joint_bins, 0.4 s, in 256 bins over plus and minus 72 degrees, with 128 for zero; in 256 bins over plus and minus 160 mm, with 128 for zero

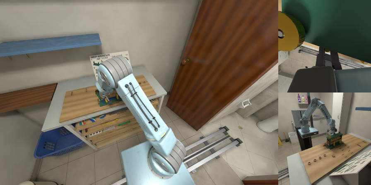R joints -27 41 -5 99 8 24 -25, 601 250 947, 29 17 -94, 51 -86 0, 13. Torso joints 556. Base. Camera 15 156 1545, 65 -25 -72, -35 -94 0

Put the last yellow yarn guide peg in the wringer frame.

128 129 128 128 128 127 128 0 128 128 128 128
